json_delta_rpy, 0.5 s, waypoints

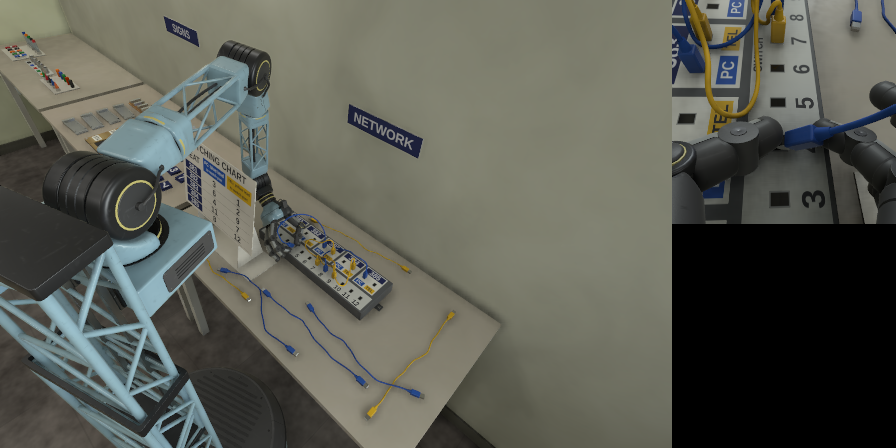R 560 -93 60, -32 -76 -57, -92 38 1, 21, tips 0 -13 166, 30 73 178, 0 31 171, -30 73 178. Base. Camera -250 -558 1050, 68 26 -69, 41 -91 6

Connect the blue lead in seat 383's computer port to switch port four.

{"arm": {"position": {"x": 5.4, "y": 8.0, "z": 30.5}, "grip": 0.10, "thumb": {"thumb_x": 0.0, "thumb_y": 1.0, "thumb_z": -0.3}, "index": {"index_x": 0.0, "index_y": 0.0, "index_z": 0.1}, "middle": {"middle_x": 0.0, "middle_y": -4.4, "middle_z": -1.4}, "ring": {"ring_x": 0.0, "ring_y": 0.0, "ring_z": 0.1}}}
